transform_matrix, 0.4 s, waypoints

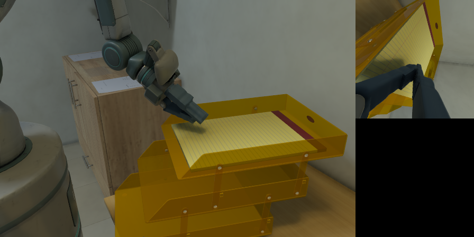R 480 -36 239, 48 -66 -58, 3 -65 76, 0. Camera 143 -607 546, 40 82 -42, 89 -46 -4
matrix: 0.876 0.027 0.481 0.480 0.383 -0.645 -0.661 -0.036 0.292 0.763 -0.576 0.239; gripper: 0.000

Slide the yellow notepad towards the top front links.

matrix: 0.831 0.174 0.528 0.483 0.518 -0.586 -0.623 -0.036 0.201 0.792 -0.577 0.233
